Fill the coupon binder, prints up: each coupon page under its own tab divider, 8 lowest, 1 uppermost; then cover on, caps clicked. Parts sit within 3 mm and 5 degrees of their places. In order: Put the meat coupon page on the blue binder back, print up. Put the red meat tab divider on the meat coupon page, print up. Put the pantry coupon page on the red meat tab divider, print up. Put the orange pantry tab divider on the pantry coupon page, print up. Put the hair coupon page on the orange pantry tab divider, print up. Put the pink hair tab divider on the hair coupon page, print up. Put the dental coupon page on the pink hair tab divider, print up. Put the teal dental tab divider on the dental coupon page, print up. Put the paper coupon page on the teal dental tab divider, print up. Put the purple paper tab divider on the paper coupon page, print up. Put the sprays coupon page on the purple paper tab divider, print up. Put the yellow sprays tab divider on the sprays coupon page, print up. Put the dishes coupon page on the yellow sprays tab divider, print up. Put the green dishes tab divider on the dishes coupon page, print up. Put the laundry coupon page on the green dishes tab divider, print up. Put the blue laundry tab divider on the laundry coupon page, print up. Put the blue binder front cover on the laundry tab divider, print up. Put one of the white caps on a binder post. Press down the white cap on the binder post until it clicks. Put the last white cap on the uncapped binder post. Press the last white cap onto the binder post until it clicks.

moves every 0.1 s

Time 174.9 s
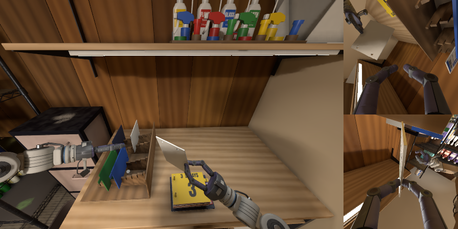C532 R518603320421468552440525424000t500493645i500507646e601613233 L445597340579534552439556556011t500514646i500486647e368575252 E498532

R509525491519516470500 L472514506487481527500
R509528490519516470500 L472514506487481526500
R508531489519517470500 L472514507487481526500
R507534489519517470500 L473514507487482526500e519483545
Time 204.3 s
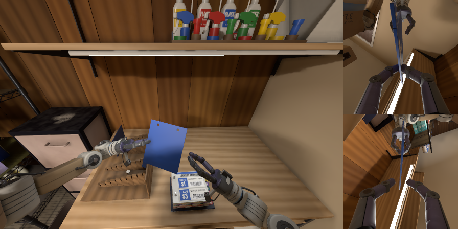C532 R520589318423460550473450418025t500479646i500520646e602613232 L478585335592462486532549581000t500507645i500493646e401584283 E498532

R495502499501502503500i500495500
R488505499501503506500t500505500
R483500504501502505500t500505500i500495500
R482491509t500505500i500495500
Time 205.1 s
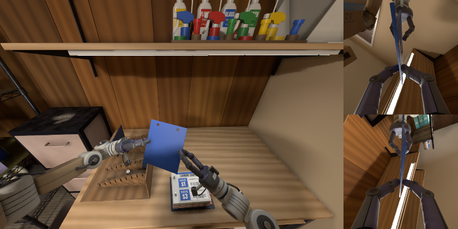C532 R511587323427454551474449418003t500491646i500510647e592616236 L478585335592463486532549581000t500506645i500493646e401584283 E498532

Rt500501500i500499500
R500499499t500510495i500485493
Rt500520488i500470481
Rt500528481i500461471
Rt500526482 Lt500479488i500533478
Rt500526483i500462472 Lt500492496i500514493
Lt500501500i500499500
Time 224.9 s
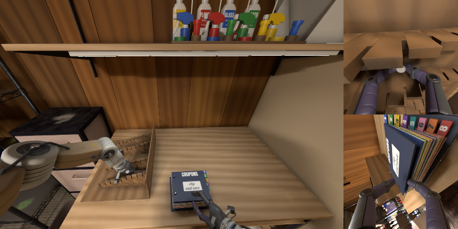C532 R528648308448547572505585448028t500480646i500524647e603610218 L435667353499596529400500497015t500517645i500485645e412566297 E498532

R526487472i500502501 Lt500489496i500515494
R517477482i500497499
R506474492i500495499 L501494498i500514494
R502478496 L500483498t500490496e495486503
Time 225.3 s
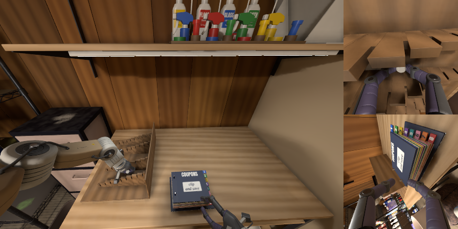C532 R534640302448547572505585448027t500480646i500523647e611603212 L435667353499596529400500497015t500517645i500485646e411566297 E498532

R501485497 L499467499t500492498i500510496
R501493498 L499455499t500496499i500506498
L505449498501502500500
L514448496502505499500t500494498i500507497
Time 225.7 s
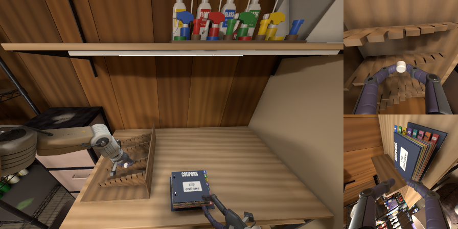C532 R535636301448547572505585448025t500480646i500521647e613602211 L437646353500595530400500499016t500518646i500484646e406554297 E498532

L525453494503509498500i500509497
Re499501501 L537457492504514498500t500493497i500510496e501474501
L544459490506517498500t500492497i500512496e506475502
L545462489506517497500t500491497i500513495
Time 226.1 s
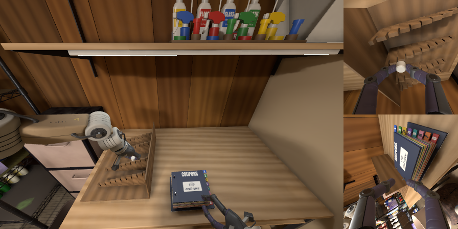C532 R535636301448546572505585448025t500480646i500521647e613602211 L451630350508593536401502517016t500517645i500484646e405542297 E498532

L548466488507518496500t500491497i500514495
L551474488507520496500
L553488487507521497500t500492497i500512495
L556501487508521496500t500493498i500510497
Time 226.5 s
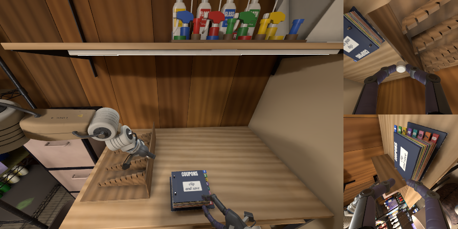C532 R534636301448547572505585448025t500480646i500521647e613602211 L477620345526588541413503549016t500517645i500485646e410538299 E498532

L555511487508521496500t500495498i500508497e521514507
L553517487508521496500t500496499i500506498e522518507
L545517489507518496500t500495498i500508497e518520505
L533512492506513497500t500494498i500509497e514516503
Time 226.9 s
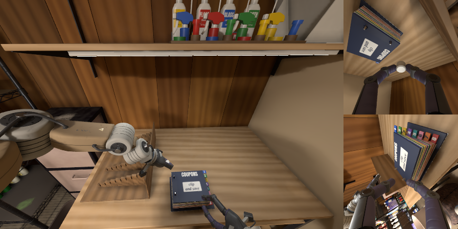C532 R534637301448547572505585448025t500480646i500521647e612602211 L498627340542582540430501571016t500517646i500484646e419545301 E498532

L519507494504508498500t500493497i500510496
L507502497t500494498i500509497
Lt500497499i500505498
Li500504499
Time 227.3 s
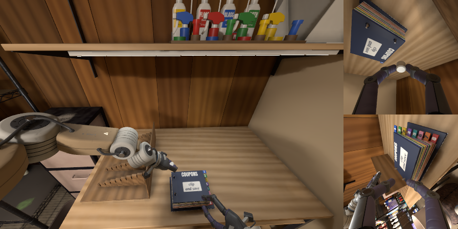C532 R534637301448547572505585448025t500480646i500521647e613602211 L502628339545580540433500574017t500517646i500484646e421548302 E498532

hold
hold
hold
L498500499i500506498
hold
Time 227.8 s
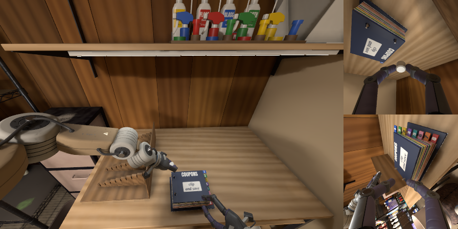C532 R534637301448546572505585448025t500480646i500521647e612602211 L502628339545580540433500574017t500517646i500484646e421548302 E498532

hold
hold
Rt500494500i500505500
hold
Ri500505500
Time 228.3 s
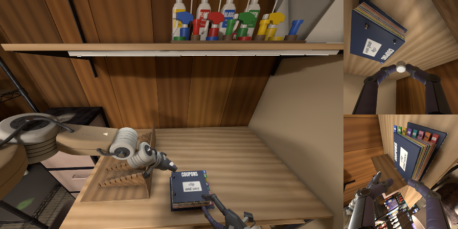C532 R534637301448546572505585448034t500475646i500524647e613602211 L501629339545580540433500574017t500517646i500484646e421548302 E498532

hold
hold
hold
Re508499511
Re516496523
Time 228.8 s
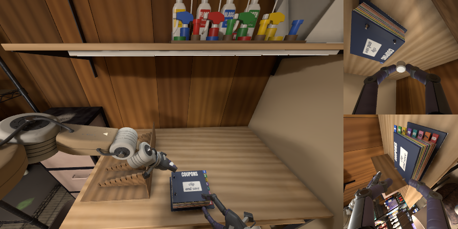C532 R534636301448546572505585448036t500474646i500526647e614601213 L501628339545580540433500574017t500517646i500484646e421548302 E498532

R499498499e519493530
Re517493531
R499499499e515493532
Re512494531
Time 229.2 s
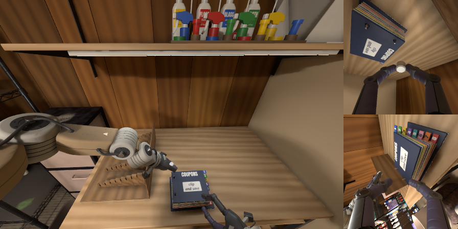C532 R534636301448546572505585448036t500474646i500526647e621599225 L501629339545580540433500574017t500517646i500484646e421548302 E498532

Re509494530
Re507494530
Re505494529
Re503494529
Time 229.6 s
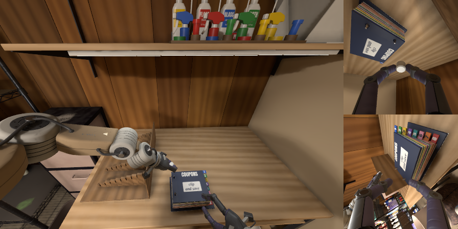C532 R534636301448546572505586448036t500474646i500526647e624596237 L501629339545580540433500574017t500517646i500484646e421548302 E498532

Re502494528
Re500495528
Re498495530
Re497494528
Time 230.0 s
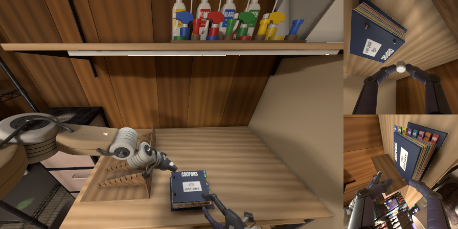C532 R534636301448546572505586449036t500474646i500526647e624594249 L501629339545580540433500574017t500517646i500484646e421548301 E498532

Re495494528
Re492494532
R497498501503498495500
R493497504507495490500e492503513
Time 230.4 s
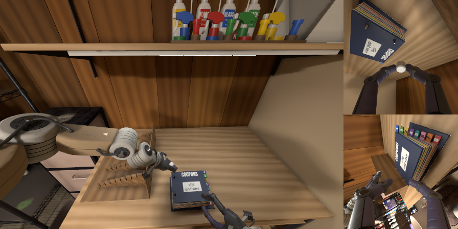C532 R534636301449546572510587451036t500474646i500526647e621592259 L501629339545580540433500574017t500517646i500484646e421548301 E498532

R490495507512491485500e489505511
R487494510516489480500e486507513
R486495508513491483500e474501533
R493497506508494489500e469490548
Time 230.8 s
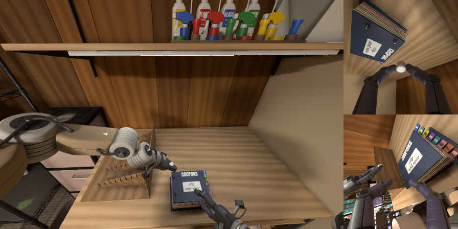C532 R529635306449545574536589471036t500474646i500526647e614594267 L501628339545580540433500574017t500517646i500484646e421548302 E498532

R499498504505497494500e480489534 L499499499
hold
hold
R499499498
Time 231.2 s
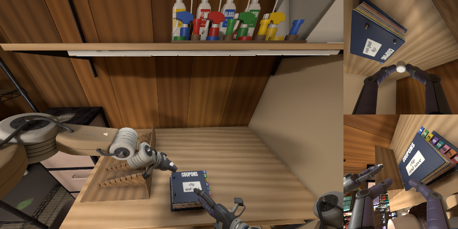C532 R529634306450544574540588475036t500474646i500526647e609592275 L502629339545580540433500574017t500517646i500484646e421548301 E498532

hold
hold
hold
hold
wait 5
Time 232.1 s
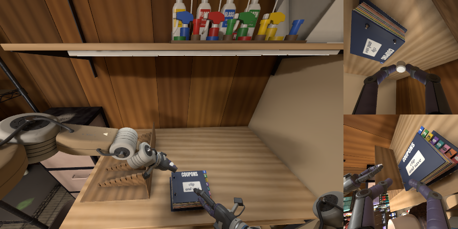C532 R529635306450544574540588474036t500474646i500526647e609592275 L502629339545580540433500574017t500517646i500484646e421548301 E498532

R498497499496503505500e503499499
R497496500492506512500e507500494
R496495502487511521500e512501487
R494493503483515528500e514503481
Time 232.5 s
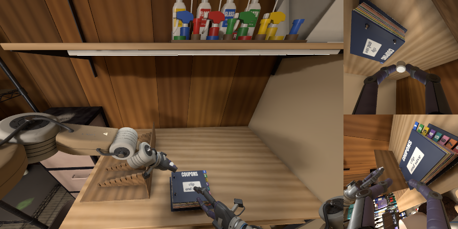C532 R528633307449544574520590461036t500474646i500526647e612592272 L502628339545580540433500574017t500517646i500484646e421548301 E498532

R494492504480517533500e513504479
R494492505477519536500e508502487
R493492506476519538500e503499498
R492493506476519538500e499498504
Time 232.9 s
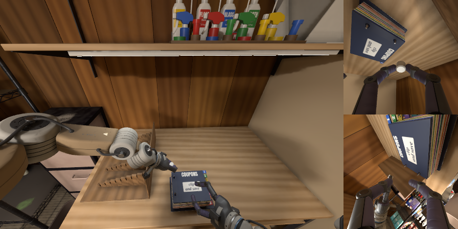C532 R526631310447541574463568436036t500474646i500526647e615594266 L501629339545580540433500574017t500517646i500484646e421548302 E498532

R492493506475519538500e498499505
R493493505476518537500e498499505
R493493505475518538500e498498505
R493493505474519539500e497499504
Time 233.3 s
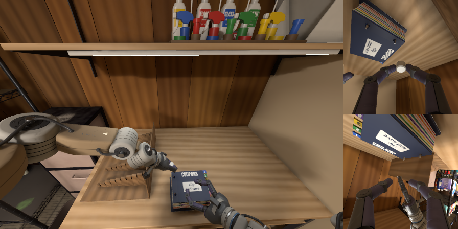C532 R523628313446538575422510438036t500474646i500526647e614594268 L502628339545580540433500574017t500517646i500484646e421548301 E498532

R493494505474518538500e496500504
R493495505475518537500e496501504
R492495506475518537500
R492495505475517537500
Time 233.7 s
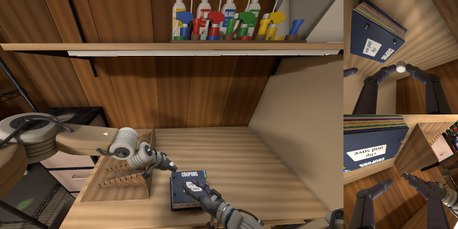C532 R521627316445536575420452465036t500474646i500526647e612595268 L502628339545580540433500574017t500517646i500484646e421548301 E498532

R493495505474517537500
R493495505474517538500
R493496505474517538500e495501504
R493497505474517538500e494501505
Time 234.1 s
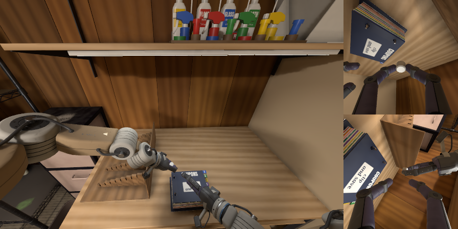C532 R517625319445534576462408514036t500474646i500526647e610596269 L502628339545580540433500574017t500517646i500484646e421548301 E498532

R493497506474517538500e494502503
R493497506474517538500e494503501
R493497505474517538500e494504500
R493497505474517538500e494505500
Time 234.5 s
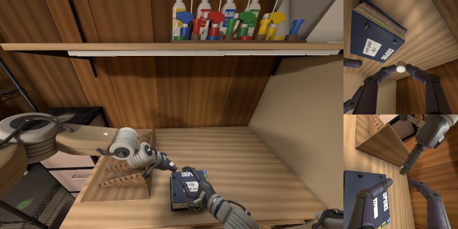C532 R515625322446533577522417551036t500474646i500526647e608598269 L502628339545580540433500574017t500517646i500484646e421548301 E498532

R493497505476516536500e494504500
R493498504479514532500
R495498502484510524500
R497498501490506515500
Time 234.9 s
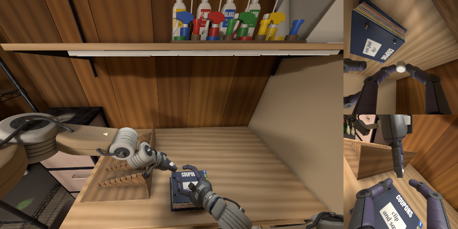C532 R512624324446532578565456563036t500474646i500526647e606600268 L502629339545580540433500574017t500517646i500484646e421548301 E498532

R499498500495503507500
R499498499498501502500
hold
hold
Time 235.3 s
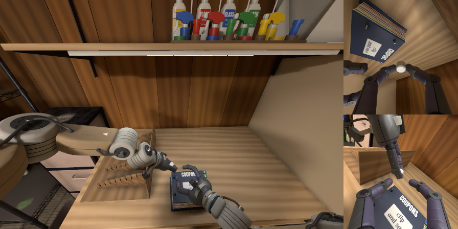C532 R512624325446533578569464563036t500474646i500526647e605600268 L502629339545580540433500574017t500517646i500484646e421548301 E498532

R494503507501500500500
R488507516
R485508522
R484507523
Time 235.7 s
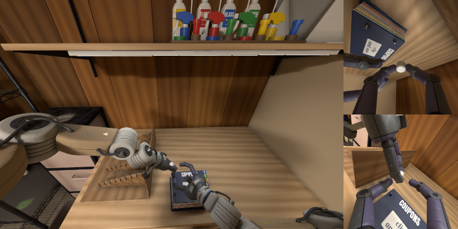C532 R508627331446532578569463562036t500474646i500526647e601600271 L502629339545580540433500574017t500517646i500484646e421548301 E498532

R485507520e485497515
R487506516500500500500e487497513
R493503509
R498500501
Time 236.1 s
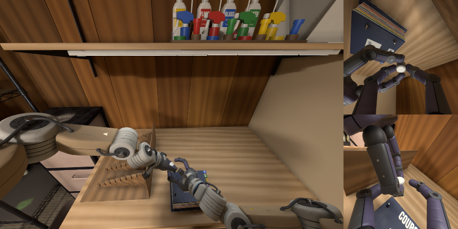C532 R503630338446532578569464562036t500474646i500526647e596600276 L502628339545580540433500574017t500517646i500484646e421548301 E498532

hold
hold
Rt500505500i500495500
hold
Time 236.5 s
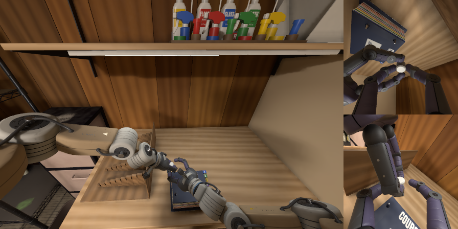C532 R503630338446532578569464562032t500476646i500524647e596600276 L502628339545580540433500574017t500517646i500484646e421548301 E498532

R499499499i500495500
Rt500505500i500495500
R500499498t500505500i500495500
R500499498t500504499i500494498
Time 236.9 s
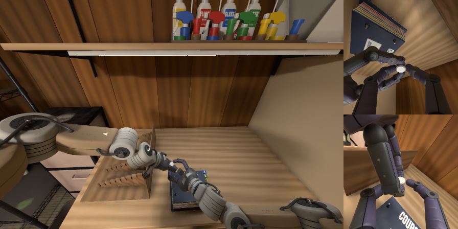C532 R503630338446532578569464562022t500481646i500519647e596600276 L502628339545580540433500574017t500517646i500484646e421548301 E498532

Rt500512496i500482493
Rt500519492i500473487
Rt500513495i500482493 Lt500498500i500505498
Rt500513495 Lt500499500i500502500
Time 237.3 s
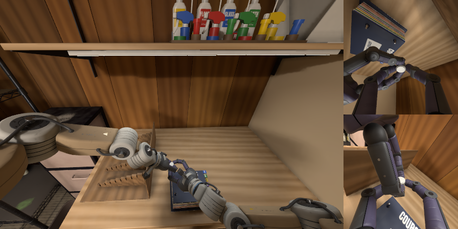C532 R503630338446532578569464562015t500483645i500515645e596600276 L502628339545580540433500574017t500518646i500484646e421548301 E498532

Rt500512495i500485494 Lt500501500i500499500
Rt500511496i500486495 Lt500503500i500497500
Rt500510496i500487495 Lt500505500i500495500
Lt500509500i500490500
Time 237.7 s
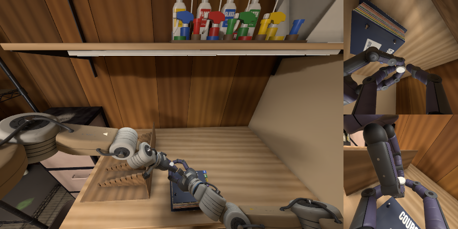C532 R503630338446532578569464562016t500483645i500515646e596600276 L502628339545580540433500574024t500521646i500480646e421548301 E498532

Rt500509497i500488496 Lt500507500i500492500
Rt500508497
Ri500489496
Rt500507497i500489496
Rt500506498i500490497
